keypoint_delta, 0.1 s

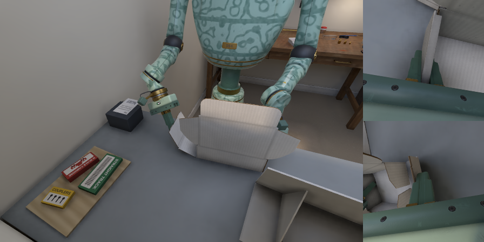R -54 475 532, 32 80 -52, -82 50 26, 0. L 272 534 429, -16 85 -50, -95 0 31, 9. Base. Camera 559, -2 64 77, 100 4 0

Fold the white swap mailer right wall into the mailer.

R532499497525475479464513498 L502507502503495491486495496 B500500500
